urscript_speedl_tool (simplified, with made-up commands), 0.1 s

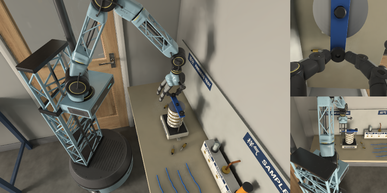R 168 826 838, 0 100 0, -98 0 -22, 24, tips 0 -26 175, 30 95 176, 0 21 177, -30 94 176. Base. Camera 1093, -1 71 70, 100 2 0

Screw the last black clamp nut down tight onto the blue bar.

speedl(in_tool([0.000, 0.000, 0.000, 0.00, 0.00, 0.10]), a=5)
rq_move(240)
set_thumb([0.000, 0.000, 0.000])
set_index([0.000, 0.000, 0.000])
set_middle([0.000, 0.000, 0.000])
set_ring([0.000, 0.000, 0.000])
set_base([0.000, 0.000, 0.00])
